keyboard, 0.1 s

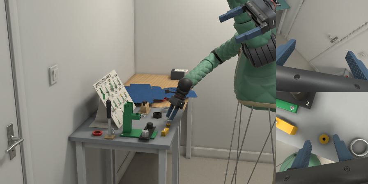R 183 779 2146, -43 89 -14, -30 1 95, 47. L 276 137 1143, -91 40 -5, -22 -41 89, 110. Base. Camera 842, 0 28 96, 100 1 0

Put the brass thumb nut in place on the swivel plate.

R> a1 f4 L> a1
